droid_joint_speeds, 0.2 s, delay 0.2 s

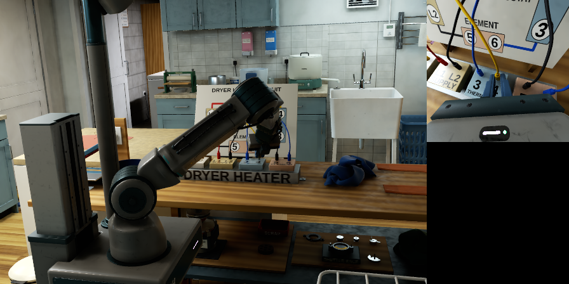R joints -21 55 61 93 -24 22 -37, 290 627 92, -24 68 -69, 94 35 1, 11. Torso joints 519. Base. Camera 518 -966 556, -24 94 -25, 97 23 -5

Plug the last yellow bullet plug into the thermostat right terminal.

[-0.01, 0.03, -0.03, 0.01, -0.02, -0.04, -0.01, 0.95, -0.001, 0.000, 0.000, 0.00]
